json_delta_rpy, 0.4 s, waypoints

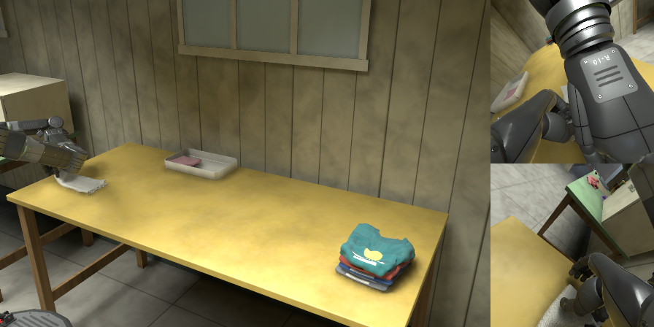R 453 142 44, 14 -8 -99, 7 99 -7, 47, tips 15 16 125, 21 78 125, 4 78 125, -12 78 122, -28 80 109. L 525 98 53, -16 -10 -98, -4 99 -9, 0, tips 16 -38 124, 22 -53 126, 2 -49 125, -13 -47 122, -28 -49 109. Base. Camera -735 -1627 905, 78 48 -39, 52 -85 -2

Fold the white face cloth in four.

{"right": {"position": {"x": 9.6, "y": -2.3, "z": -7.2}, "rotation": {"roll": -0.2, "pitch": -0.9, "yaw": -1.0}, "thumb": {"thumb_x": -0.1, "thumb_y": 0.1, "thumb_z": 0.0}, "index": {"index_x": 0.0, "index_y": 0.5, "index_z": -0.6}, "middle": {"middle_x": -0.3, "middle_y": 0.1, "middle_z": -0.3}, "ring": {"ring_x": 0.0, "ring_y": 0.1, "ring_z": 0.0}, "little": {"little_x": 0.3, "little_y": 0.6, "little_z": 0.4}}, "left": {"position": {"x": 1.2, "y": -2.3, "z": 4.4}, "rotation": {"roll": 0.9, "pitch": 0.4, "yaw": 0.0}, "thumb": {"thumb_x": 5.6, "thumb_y": -41.4, "thumb_z": -23.9}, "index": {"index_x": -4.0, "index_y": 27.8, "index_z": -14.3}, "middle": {"middle_x": 2.9, "middle_y": 10.6, "middle_z": -5.5}, "ring": {"ring_x": 0.0, "ring_y": 0.1, "ring_z": 0.0}, "little": {"little_x": 0.1, "little_y": 0.0, "little_z": 0.0}}, "base": {"forward": -0.1, "left": 0.0, "turn_left": 0.0}}
